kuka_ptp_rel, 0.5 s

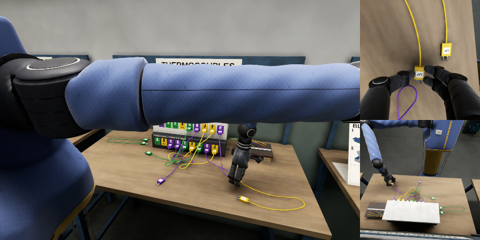R joints 98 77 -120 107 -67 -3 -40, 586 -596 43, 0 5 -100, -93 37 2, 18, tips 0 -22 175, 15 19 177, -15 18 177. Torso joints 812. Base. Camera -222 -562 667, 88 27 -38, 29 -96 -2

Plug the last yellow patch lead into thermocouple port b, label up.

PTP_REL {A1 7.09, A2 -0.98, A3 3.93, A4 7.93, A5 -8.82, A6 2.60, A7 19.53}
GRIP(3.5)
SET_torso({t1 2.4})
